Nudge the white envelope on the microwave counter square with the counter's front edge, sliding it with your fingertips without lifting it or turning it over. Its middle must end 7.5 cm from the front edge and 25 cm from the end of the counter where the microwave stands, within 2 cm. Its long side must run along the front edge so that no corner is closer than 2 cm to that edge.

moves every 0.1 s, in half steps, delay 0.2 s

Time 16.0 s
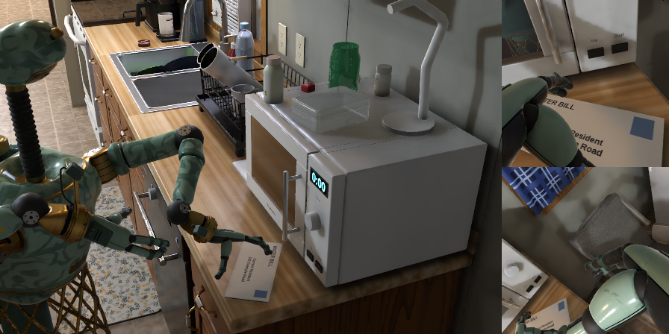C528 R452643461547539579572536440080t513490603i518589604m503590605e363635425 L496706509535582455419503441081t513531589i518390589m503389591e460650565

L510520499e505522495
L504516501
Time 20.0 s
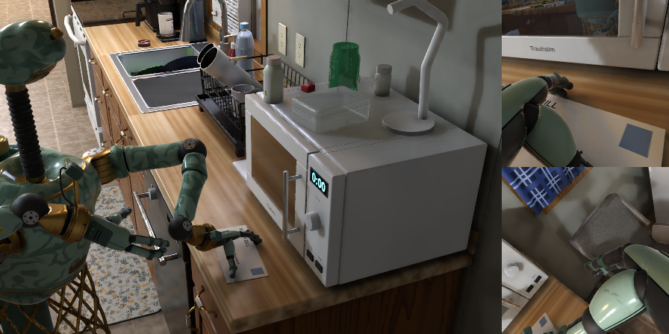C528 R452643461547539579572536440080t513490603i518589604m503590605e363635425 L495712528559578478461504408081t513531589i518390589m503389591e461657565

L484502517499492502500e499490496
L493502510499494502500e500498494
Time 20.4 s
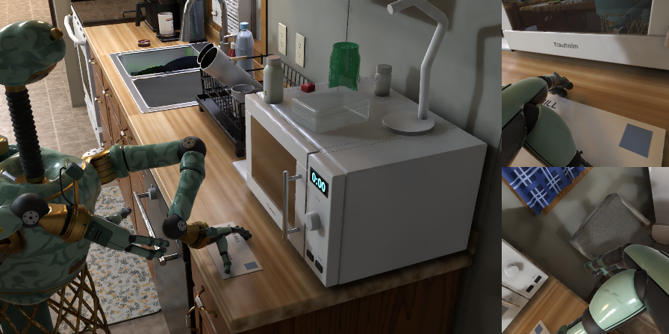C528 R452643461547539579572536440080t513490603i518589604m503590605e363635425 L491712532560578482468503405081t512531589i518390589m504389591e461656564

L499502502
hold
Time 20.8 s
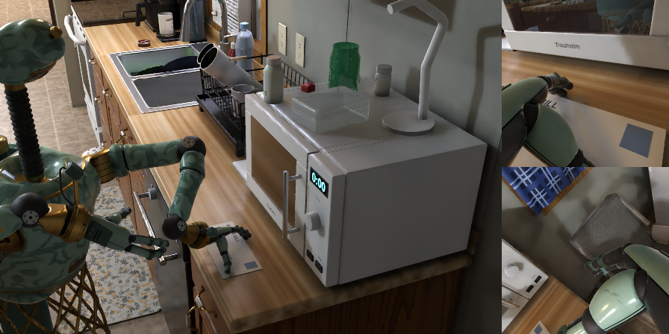C528 R452643461547539579572536440080t513490603i518589604m503590605e363635425 L491712532560578482468503405081t513531589i518390589m503389591e461655564

L502494501500506500500e497484505
L502478501498506501500e494472502
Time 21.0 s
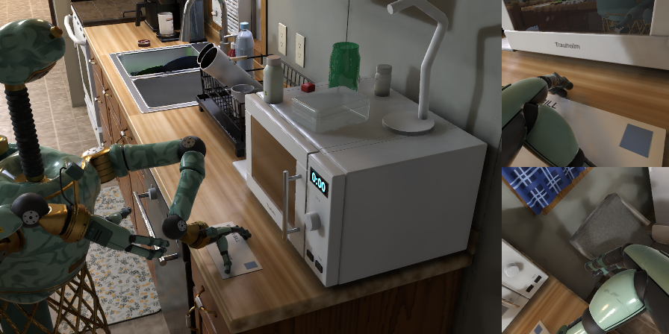C528 R452643461547539579572536440080t513490603i518589604m503590605e363635425 L491712532560578482467504406081t513531589i518390589m502389591e461655565

L499462502500504500500t498499500m501500500e492462509
L491442505500508500500t501500500m502499499e485448513
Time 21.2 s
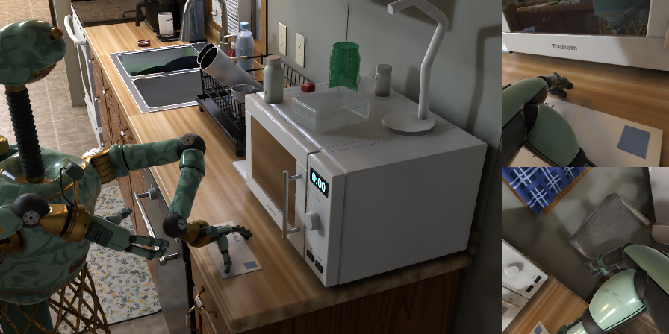C528 R452643461547539579572536440080t513490603i518589604m503590605e363635425 L492711532559578481465503406081t511531589i518390589m502390592e460654565

L483424505500516500500e477440527
L476424505500522500500t503500499e474452541
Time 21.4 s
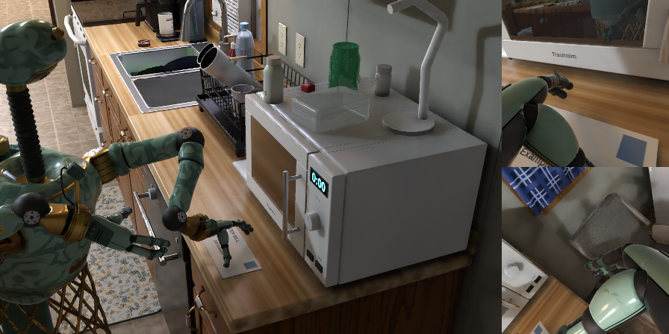C528 R452643461547539579572536440080t513490603i518589604m503590605e363636425 L491704532558578478462503408081t510531589i518390589m502390591e458646567

L474434505500528500500
L475444507499530498500
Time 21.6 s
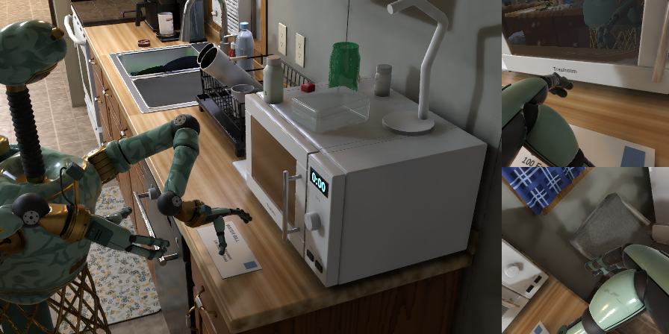C528 R452643461547539579572536440080t513490603i518589604m503590605e363636425 L489695532556578473454503411081t511531589i518390589m503389591e455640572

L475456507499530498500
L478466504500526500500
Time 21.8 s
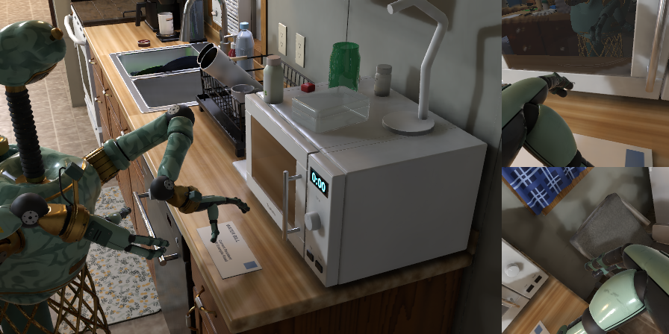C528 R451643461547539579572536440080t513490603i518589604m503590605e363636425 L486689532553578467444503417081t513531588i518390589m503389591e452638578

L482474503500522500500
L484482502500516500500
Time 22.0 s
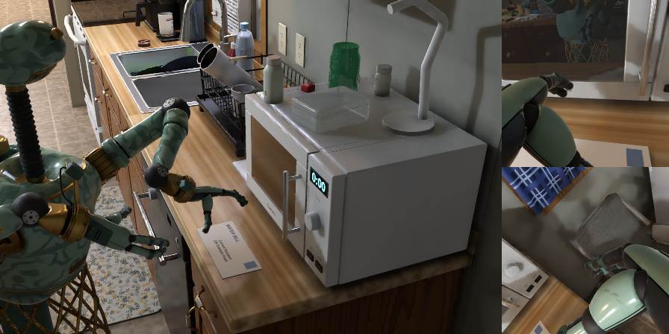C528 R452643461547539579572536440080t513490603i518589604m503590605e363636425 L483685532549578461435503424081t513531588i518390589m503389591e449637583

L488488503500512500500
hold
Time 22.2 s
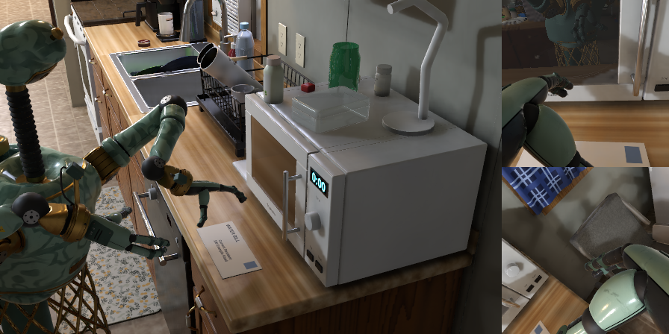C528 R452643461547539579572536440080t513490603i518589604m503590605e363636425 L482682532547578458430503428081t513531588i518390589m503389591e447637587

L496498501
hold
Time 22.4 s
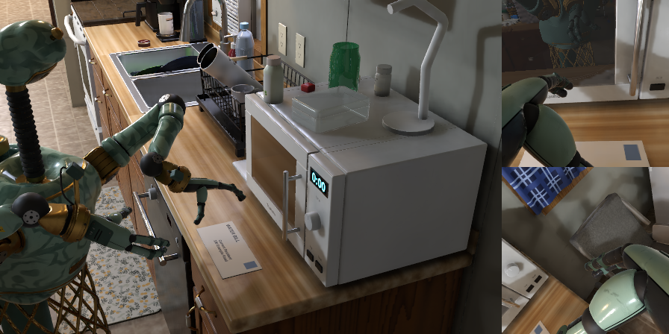C528 R452643461547539579572536440080t513490603i518589604m503590605e363636425 L481682533545578457428503430081t513531588i518390589m503389591e446637588

hold
hold
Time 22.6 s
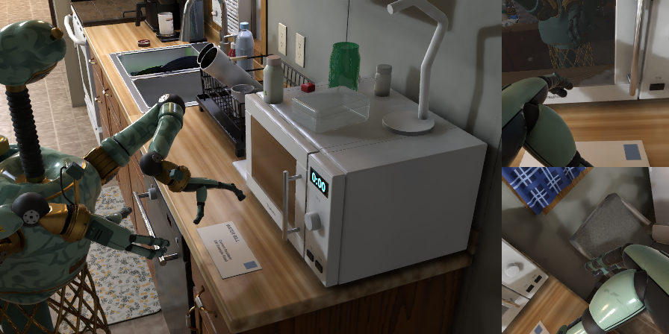C528 R452643461547539579572536440080t513490603i518589604m503590605e363636425 L481682533545578457428503430081t513531588i518390589m503389591e446637588

hold
hold
L496502501
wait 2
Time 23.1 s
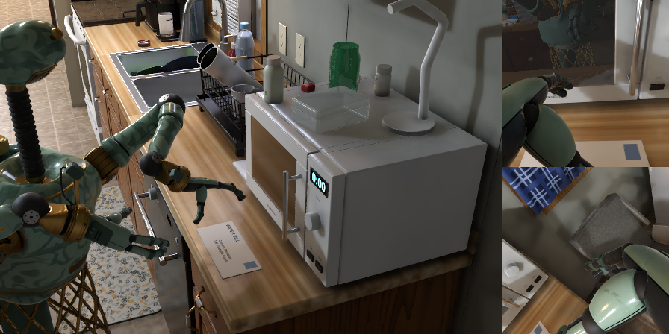C528 R452643461547539579572536440080t513490603i518589604m503590605e363636425 L481682532546578457429503430081t513531588i518390589m503389591e447637588

hold
hold
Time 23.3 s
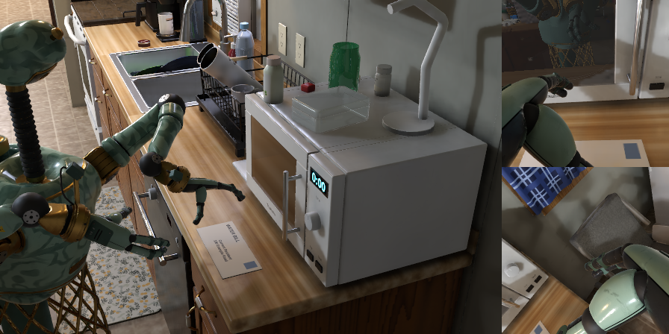C528 R452643461547539579572536440080t513490603i518589604m503590605e363636425 L481682532546578457429503430081t513531588i518390589m503389591e447637588

hold
hold
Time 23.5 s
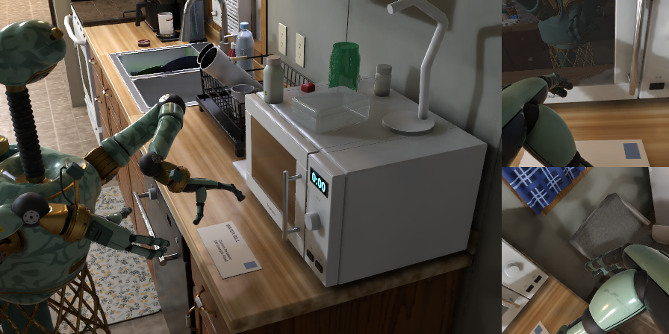C528 R452643461547539579572536440080t513490603i518589604m503590605e363636425 L481682532546578457429503430081t513531588i518390589m503389591e447637588

hold
hold
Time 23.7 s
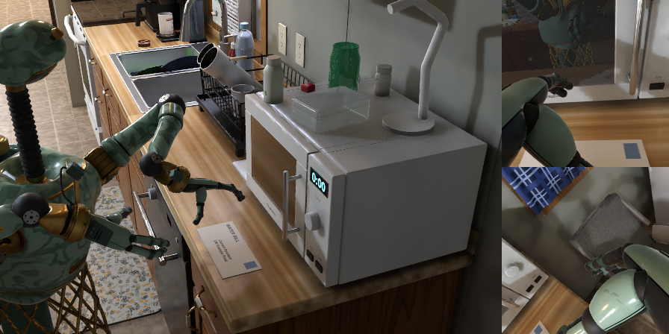C528 R452643461547539579572536440080t513490603i518589604m503590605e363636425 L481682532546578457429503430081t513531588i518390589m503389591e447637588

hold
hold
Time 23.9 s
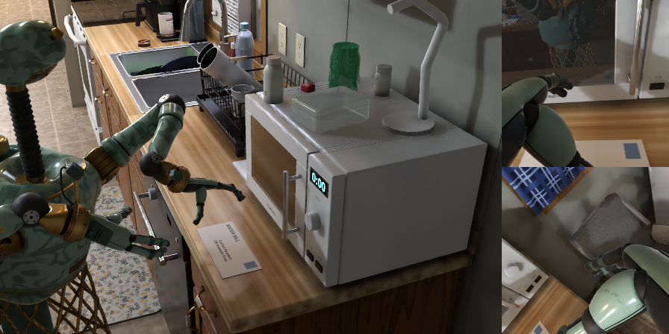C528 R452643461547539579572536440080t513490603i518589604m503590605e363636425 L481682532546578457429503430081t513531588i518390589m503389591e447637588

done
